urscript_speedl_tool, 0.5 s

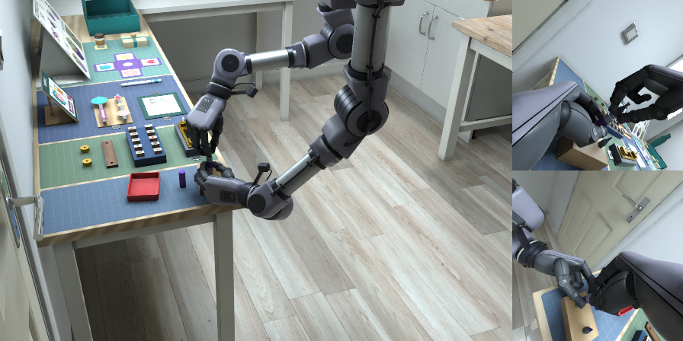R -114 735 1268, 0 100 1, -59 1 -81, 4, tips 14 37 124, 21 58 126, 5 56 125, -11 40 64, -27 38 57. L -115 779 1264, -34 0 94, 94 0 34, 10, tips 15 -34 124, 21 -58 125, 5 -59 124, -12 -43 55, -28 -40 51. Base. Camera 854, 0 53 85, 100 -1 0

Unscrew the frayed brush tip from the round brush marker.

speedl(in_tool([-0.002, -0.002, 0.000, 0.00, -0.01, -1.93]), a=5) # right
rq_move(255) # right
set_thumb([0.002, 0.007, -0.003]) # right
set_index([0.000, -0.005, -0.002]) # right
set_middle([0.000, -0.005, -0.002]) # right
set_ring([0.000, 0.001, -0.011]) # right
set_little([0.000, 0.001, -0.006]) # right
speedl(in_tool([0.000, 0.000, 0.000, 0.00, 0.00, 0.00]), a=5) # left
rq_move(255) # left
set_thumb([0.000, 0.000, 0.000]) # left
set_index([0.000, 0.000, 0.000]) # left
set_middle([0.000, 0.000, 0.000]) # left
set_ring([0.000, 0.000, 0.000]) # left
set_little([0.000, 0.000, 0.000]) # left
set_base([0.000, 0.000, 0.000])
